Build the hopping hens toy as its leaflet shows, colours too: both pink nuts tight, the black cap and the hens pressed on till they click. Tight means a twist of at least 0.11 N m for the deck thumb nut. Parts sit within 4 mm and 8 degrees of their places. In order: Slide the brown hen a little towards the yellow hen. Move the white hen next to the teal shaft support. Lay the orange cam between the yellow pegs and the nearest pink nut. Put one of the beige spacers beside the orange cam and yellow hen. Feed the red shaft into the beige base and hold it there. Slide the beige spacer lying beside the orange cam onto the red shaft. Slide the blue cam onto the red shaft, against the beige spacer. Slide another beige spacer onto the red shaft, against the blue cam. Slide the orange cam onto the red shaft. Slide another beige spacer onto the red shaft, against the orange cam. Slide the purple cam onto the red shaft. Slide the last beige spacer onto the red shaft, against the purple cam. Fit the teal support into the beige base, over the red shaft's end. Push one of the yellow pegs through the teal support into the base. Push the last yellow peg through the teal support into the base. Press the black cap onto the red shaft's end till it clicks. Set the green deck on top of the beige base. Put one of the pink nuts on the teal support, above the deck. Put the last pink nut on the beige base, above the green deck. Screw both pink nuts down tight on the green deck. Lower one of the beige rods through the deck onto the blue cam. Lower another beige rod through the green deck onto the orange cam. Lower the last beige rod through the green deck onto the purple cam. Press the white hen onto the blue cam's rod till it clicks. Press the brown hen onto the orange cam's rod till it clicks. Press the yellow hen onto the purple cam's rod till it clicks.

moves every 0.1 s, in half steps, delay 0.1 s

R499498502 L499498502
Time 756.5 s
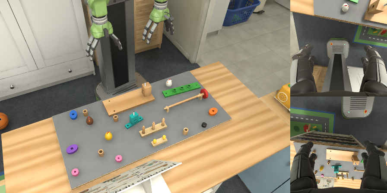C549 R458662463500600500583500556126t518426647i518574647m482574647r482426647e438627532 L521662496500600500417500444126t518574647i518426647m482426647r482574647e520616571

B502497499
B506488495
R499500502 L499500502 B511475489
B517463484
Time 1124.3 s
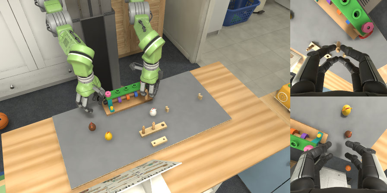C549 R450685402500600500438500422035t518475647i518525647m482525647r482476646e413631469 L509681419501600499544501590008t518510646i518487646m482494647r482505647e497631493

L435468571504556500500
L449482555504542500500
L465496536504528502500
L482504520504516502500
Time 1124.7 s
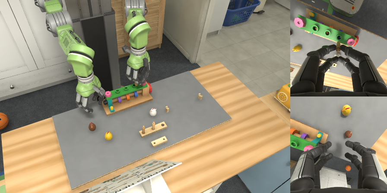C549 R450685402500600500438500422035t518475647i518525647m482525647r482476646e413631469 L497675432501600499572500570008t518510646i518487646m482494647r482505647e492632506

L491504509
L498502504502502501500
hold
hold
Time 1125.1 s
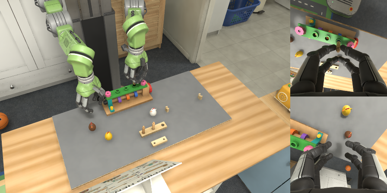C549 R450685401500600500438500422035t518475647i518525647m482525647r482476646e413632469 L496676433501600500575500566008t518510646i518487646m482494647r482505647e491633508

L498498504
L498500504
L501504503497500501500
L503510504495500502500
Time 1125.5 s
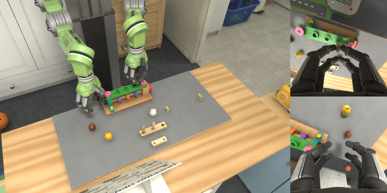C549 R450685402500600500438500422035t518475647i518525647m482525647r482476646e413632469 L495676433500600500575500566008t518510646i518487646m482494647r482505647e491632508

L501512503
L500514504
L499520502
L499528502
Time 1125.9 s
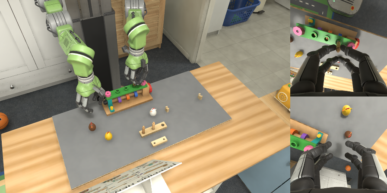C549 R450685402500600500438500422035t518475647i518525647m482525647r482476646e413632469 L496679433500600498575502566008t518510646i518487646m482494647r482505647e491635509

L499528502
L499526502
L501520503
L499514502
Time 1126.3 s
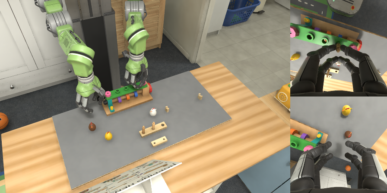C549 R450685402500600500438500422035t518475647i518525647m482525647r482476646e413632469 L496685433500600498575501566008t518510646i518487646m482494647r482505647e491638510

hold
L499502502
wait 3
Lt500497499i500504499m500505498r500495498
Lt500501500i500501500m500501500r500499500
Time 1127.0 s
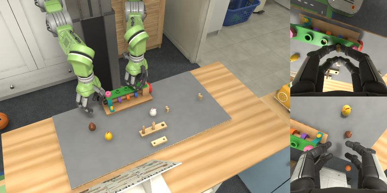C549 R450685402500600500438500422035t518475647i518525647m482525647r482476646e413632469 L496687433500600498575502566008t518510646i518487646m482494647r482505647e491639510

Li500499500m500499500r500501500
Lt500502500i500498500m500498500r500502500
Lt500502500i500498500
Lt500503500i500497500m500497500r500503500
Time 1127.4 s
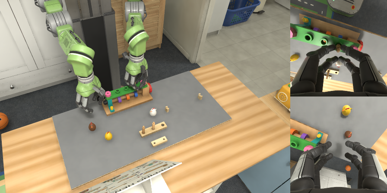C549 R450685402500600500438500422035t518475647i518525647m482525647r482476646e413632469 L496687433500600498575502566012t518513646i518485647m482492647r482507647e491639510

Lt500508500i500492500m500488500r500512500
Lt500506500i500494500r500513499
Li500497500r500510499
Li500501500
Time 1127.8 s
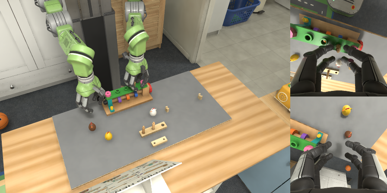C549 R450685402500600500438500422035t518475647i518525647m482525647r482476646e413632469 L496687433500600498575502566025t518520646i518479647m482482647r482517647e491639510

Li500501500m500499499
hold
hold
L502484501500502500500
L505472494500506500500
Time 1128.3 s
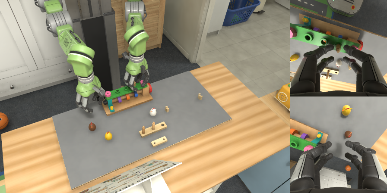C549 R450685402500600500438500422035t518475647i518525647m482525647r482476646e413632469 L496687433500600498575502566024t518520646i518480647m482480646r482520646e491639510

L518480467500522500500
L531502435502538501500
L543516416503548499500
L546520409501552498500
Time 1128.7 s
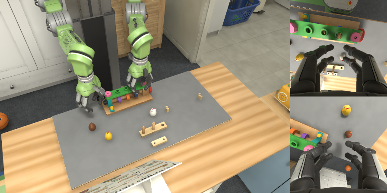C549 R450685402500600500438500422035t518475647i518525647m482525647r482476646e413632469 L500684424499600499586501550024t518520646i518480647m482480646r482520646e492636502

L546522409498554499500
L544522413498552499500
L542522418496550498500
L537522427496544498500
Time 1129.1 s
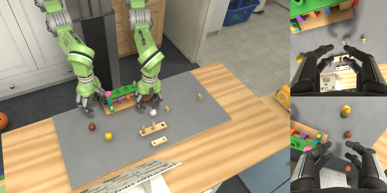C549 R450685401500600500438500422035t518475647i518525647m482525647r482476646e413632469 L510689405499600501599501515024t518520646i518480647m482480646r482520646e497633483

L528524447496532498500
L516522466496520498500
L508516484496512498500
L503506495
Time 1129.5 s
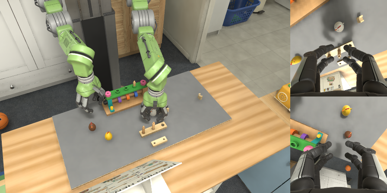C549 R450685401500600500438500422035t518475647i518525647m482525647r482476646e413632469 L515694394499600501600501495024t518520646i518480647m482480646r482520646e501628471

L501502503
hold
hold
hold
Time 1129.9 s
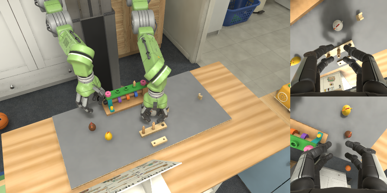C549 R450685402500600500438500422035t518475647i518525647m482525647r482476646e413632469 L515695394500600500600500493024t518520646i518480647m482480646r482520646e501628470

L499516502
L499530502
L499532502
L501522503
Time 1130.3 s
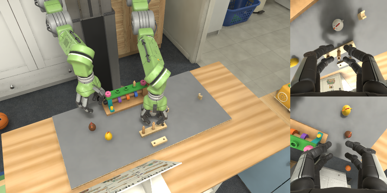C549 R450685402500600500438500422035t518475647i518525647m482525647r482476646e413632469 L515699394500600500600500493024t518520646i518480647m482480646r482520646e501629470

L501512503
L500504504
hold
hold
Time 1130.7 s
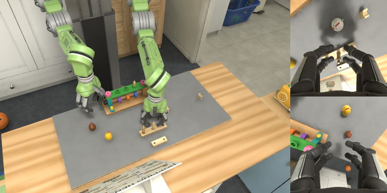C549 R450685402500600500438500422035t518475647i518525647m482525647r482476646e413632469 L515702394500600500600500493024t518520646i518480647m482480646r482520646e501629470

L499498502
hold
Lt500498500i500503500m500502500r500498500
Lt500496500i500505500m500504500r500496500
Lt500496500i500505500r500496500
Lt500496500i500505500m500504500r500496500
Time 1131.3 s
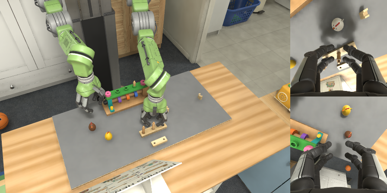C549 R450685402500600500438500422035t518475647i518525647m482525647r482476646e413632469 L515702394500600500600500493020t518518646i518482647m482481646r482519646e501629470

Lt500496500i500505500m500504500r500496500
Lt500496500i500505500m500504500r500496500
Lt500496500i500505500m500504500r500496500
Lt500496500i500505500m500504500r500495500
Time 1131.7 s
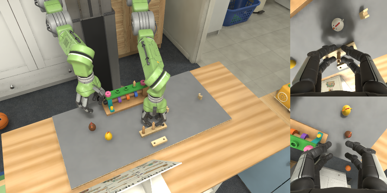C549 R450685402500600500438500422035t518475647i518525647m482525647r482476646e413632469 L515702394500600500600500493009t518513646i518488647m482486646r482514646e501629470

Lt500496500i500505500m500499500r500500501
Lt500496500i500505500m500499500r500501500
Lt500496500i500504500
Lt500499500i500502499m500503500r500496499
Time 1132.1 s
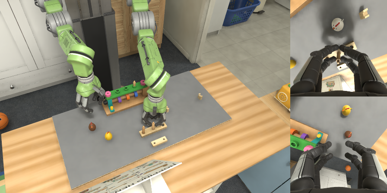C549 R450685402500600500438500422035t518475647i518525647m482525647r482476646e413632469 L515702394500600500600500493000t518508646i518493647m482486647r482513647e501629470

Lt500496498i500508496m500509497r500490497
Lt500497498i500506497m500507498r500491498
hold
hold
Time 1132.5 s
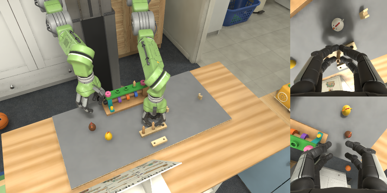C549 R450685402500600500438500422035t518475647i518525647m482525647r482476646e413632469 L515702394500600500600500493000t518507646i518495646m482487647r482511647e501629470

hold
L500496504
L500484504
L497468505500498500500
L485456517500488500500e492510516
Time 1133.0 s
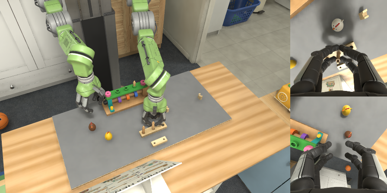C549 R450685402500600500438500422035t518475647i518525647m482525647r482476646e413632469 L515701394500600500600500493000t518507646i518494646m482487647r482511647e501630470

L468452538500476500500t500498499
L449452560499460502500
L437454576501448503500
L429456583501442503500i500504498
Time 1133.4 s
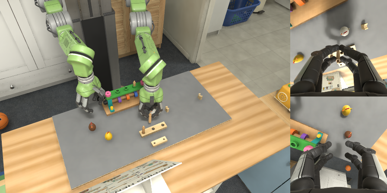C549 R450685401500600500438500422035t518475647i518525647m482525647r482476646e413632469 L509691400500600499600500510000t518508646i518495646m482487647r482511647e498634478

L428456585501440503500
L427458583503438504500
L427458583504438502500
L431460580504440502500
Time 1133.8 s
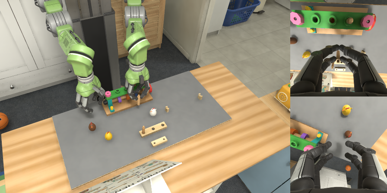C549 R450685402500600500438500422035t518475647i518525647m482525647r482476646e413632469 L495682418499600497587502550000t518508646i518495646m482487647r482511647e491635495

L436466573503444504500
L451482556503456504500
L466496539502472501500
L482504520502484501500
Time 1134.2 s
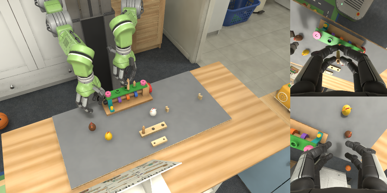C549 R450685402500600500438500422035t518475647i518525647m482525647r482476646e413632469 L482675432499600497562503579000t518508646i518495646m482487647r482511647e487632508

L491502509
hold
hold
hold
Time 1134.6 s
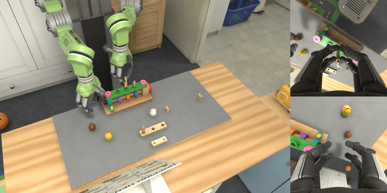C549 R450685401500600500438500422035t518475647i518525647m482525647r482476646e413632469 L480676434499600498556502583000t518508646i518495646m482487647r482511647e487631511

hold
hold
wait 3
Lt500498499
hold
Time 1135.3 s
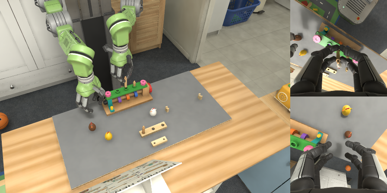C549 R450685402500600500438500422035t518475647i518525647m482525647r482476646e413632469 L479676434499600498556502583000t518508646i518495646m482487647r482511647e487631511

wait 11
Li500503498
hold
hold
L499504502503500499500
L500508500506500496500
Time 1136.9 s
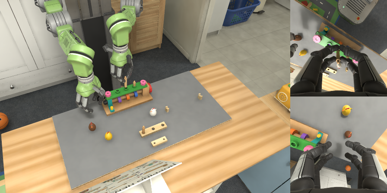C549 R450685402500600500438500422035t518475647i518525647m482525647r482476646e413632469 L479676434499600498556502583000t518508646i518494646m482487647r482511647e487631511

L500512500
L500514500503500499500
L499520502i500504499
L500526504
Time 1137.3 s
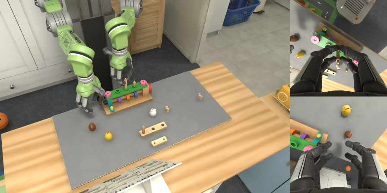C549 R450685402500600500438500422035t518475647i518525647m482525647r482476646e413632469 L480679434501600501556498583000t518508646i518494646m482487647r482511647e487631509

L500530504
L501528503
L499522502
L499516502
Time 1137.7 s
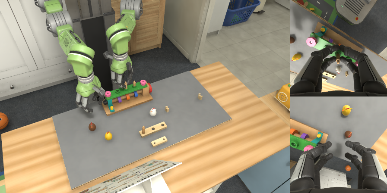C549 R450685402500600500438500422035t518475647i518525647m482525647r482476646e413632469 L480685434501600501556498583000t518508646i518495646m482487647r482511647e487634509

hold
L501502503
hold
hold
hold
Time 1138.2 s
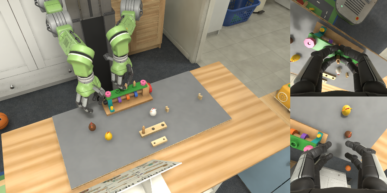C549 R450685402500600500438500422035t518475647i518525647m482525647r482476646e413632469 L480687434501600501556499583000t518508646i518495646m482487647r482511647e487635510

Lt500499499i500502498m500505498r500495497
Lt500504500i500496500m500501499r500500499
Lt500511500i500488500m500495499r500506499
Lt500513501i500485501m500493500r500509500
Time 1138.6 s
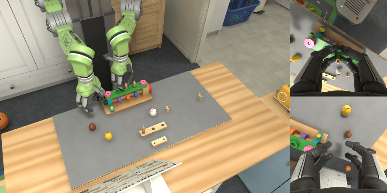C549 R450685402500600500438500422035t518475647i518525647m482525647r482476646e413632469 L480687434501600501556499583000t518509646i518494646m482487647r482511647e487635510

Lt500509501r500508500
hold
Li500498500r500502500
Lt500499500
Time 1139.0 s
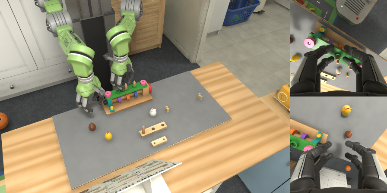C549 R450685402500600500438500422035t518475647i518525647m482525647r482476646e413632469 L480687434501600501556499583025t518521647i518480647m482480647r482520647e487635510

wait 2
R481492493 L499482502
R461486484 L501462498500498500500
R441486474 L504442487501490503500
R436490471 L511436468503480504500e504462455
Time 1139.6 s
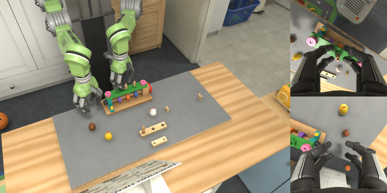C549 R446683400500600500438500422035t518475647i518525647m482525647r482476646e412631468 L480683434501600501556499583024t518520647i518480647m482480647r482520647e487634509

R450504476 L522450440503466508500
R469516485 L532472420504454511500
R487514494 L539488410505446513500
L540494408502446514500
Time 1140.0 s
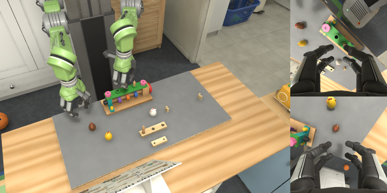C549 R436684395501600500438501422035t518475647i518525647m482525647r482476646e410632466 L483673423495600503536499593024t518520647i518480647m482480647r482520647e488625497

L541496411498446513500
R500498504 L540496413497444512500
L540498413494444513500
L540506413494446513500
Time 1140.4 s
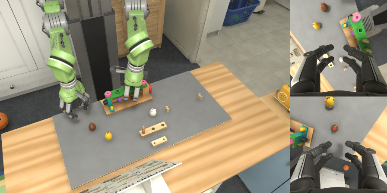C549 R436685394500600500438500422035t518475647i518525647m482525647r482476646e410632467 L491673403484599502497498600024t518520647i518480647m482480647r482520647e494618479

L539528419492450512500
L536550429491456509500
L524574454493470505500
L513582477495484502500
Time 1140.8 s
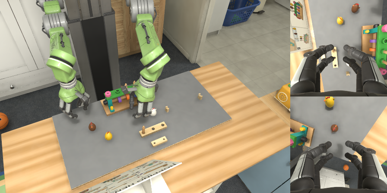C549 R436685394500600500438500422035t518475647i518525647m482525647r482476646e410632467 L499678386477597493463498593024t518520647i518480647m482480647r482520647e501613467

L503572493
L500550500
L501528503
L500514504
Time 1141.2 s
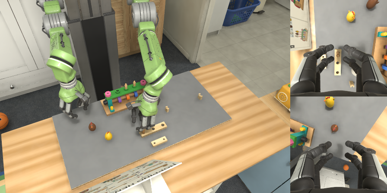C549 R436685394500600500438500422035t518475647i518525647m482525647r482476646e410632467 L500692382476597490456499590024t518520647i518480647m482480647r482520647e502617464

L501504503498498499500
hold
L498498504
hold
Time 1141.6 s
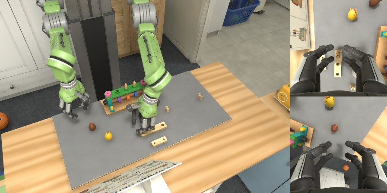C549 R436685394500600500438500422035t518475647i518525647m482525647r482476646e410632467 L500694382477597489456500590024t518520647i518480647m482480647r482520647e502618464

L500500504
L500514504
L500528504
L499530502
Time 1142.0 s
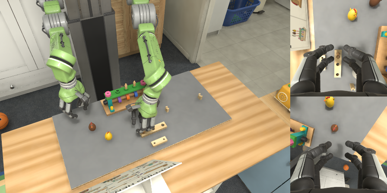C549 R436685394500600500438500422035t518475647i518525647m482525647r482476646e410632467 L500695382477597489456500590024t518520647i518480647m482480647r482520647e502619464

L499522502
L501512503
L500504504
hold
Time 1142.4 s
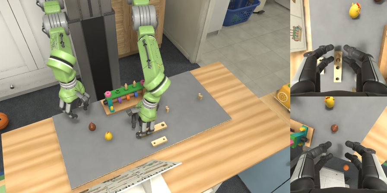C549 R436685394500600500438500422035t518475647i518525647m482525647r482476646e410632467 L500701382477597489456500590024t518520647i518480647m482480647r482520647e502619463

hold
hold
L500498504
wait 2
Lt500494500i500505500m500505500r500495500
L501496507
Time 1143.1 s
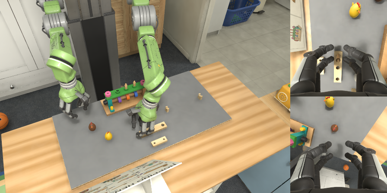C549 R436685394500600500438500422035t518475647i518525647m482525647r482476646e410632467 L500701382477597489456500590024t518520647i518480647m482480647r482520647e502619463

Lt500494500i500505500m500506500r500495500
L500498504t500494500i500505500m500506500r500495500
Lt500494500i500505500m500506500r500495500
Lt500494500i500505500m500506500r500495500
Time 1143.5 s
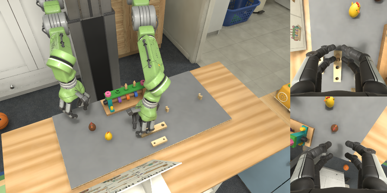C549 R436685394500600500438500422035t518475647i518525647m482525647r482476646e410632467 L500700383477597489456500590011t518512647i518485647m482486647r482515647e502620464

Lt500494500i500505500m500501500r500499500
Li500505500
Li500505500
Lm500503499r500498499
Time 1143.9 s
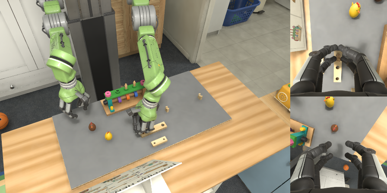C549 R436685394500600500438500422035t518475647i518525647m482525647r482476646e410632467 L500700382477597489456500590000t518505647i518490647m482488648r482514647e502620463

Lt500495498i500506497m500508497r500492497
Li500505497r500493497
hold
L500490504t500496498
L500476504r500494498
Re503508495 L495462511499496502500e496510518
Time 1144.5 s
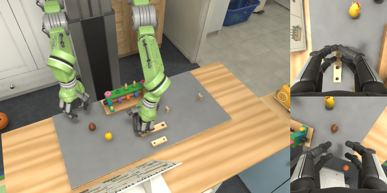C549 R436685394500600500438500422035t518475647i518525647m482525647r482476646e410632467 L500700383477597489456500590000t518504647i518492647m482489647r482513647e502620464

L484454524499490502500
L469454545500478500500
L455452567502466501500t500497498i500504498
L445452582503458504500
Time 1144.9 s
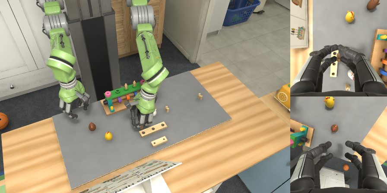C549 R436685394500600500438500422035t518475647i518525647m482525647r482476646e410633467 L497692386478597486449501586000t518504647i518491647m482489647r482513647e499624472

L441452587503454504500
L442454588503452504500
L442456588503454504500t500498499
L443458586505456504500
